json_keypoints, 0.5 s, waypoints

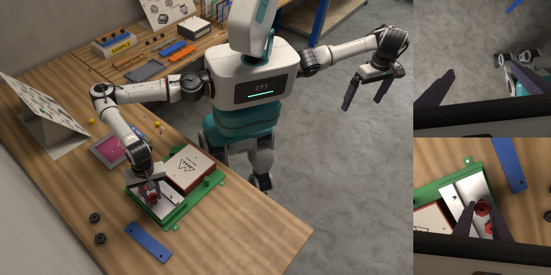R 314 -469 97, 0 0 -100, -1 -100 0, 34. L 279 349 289, 0 0 -100, 0 -100 0, 128. Base. Camera 888 -417 1026, -64 18 -75, 29 96 -2
{"right": {"points": [313.6, -468.6, 217.1, 313.7, -441.8, 97.1, 313.5, -495.5, 97.1]}, "left": {"points": [279.2, 349.3, 409.3, 279.2, 275.2, 289.3, 279.2, 423.2, 289.3]}, "base": [0.0, 0.0, 0.000]}

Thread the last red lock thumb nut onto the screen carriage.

{"right": {"points": [314.3, -468.7, 211.4, 314.5, -446.9, 91.3, 314.2, -490.6, 91.4]}}
